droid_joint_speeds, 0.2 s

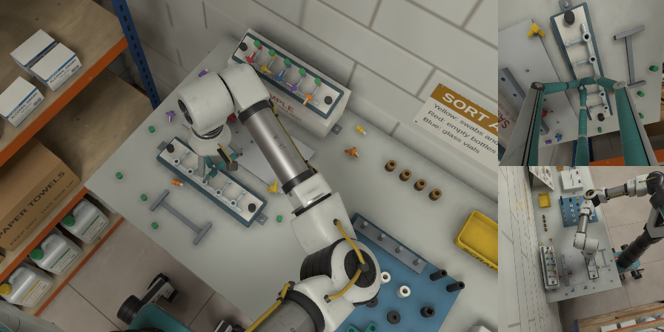R joints 63 21 -69 92 -116 100 118, 480 24 57, 0 1 -100, -60 80 0, 7, tips 0 -9 198, 11 0 198, -5 8 198. Torso joints 490. Base. Camera 191 -249 1006, 32 20 -92, 54 -84 0

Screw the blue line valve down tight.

[-0.01, 0.02, 0.00, 0.04, -0.02, -0.02, 0.08, 0.96, 0.000, 0.019, -0.009, -0.026, -0.001, -0.010, 0.008, -0.022, -0.011, 0.000, 0.000, 0.000, 0.00]
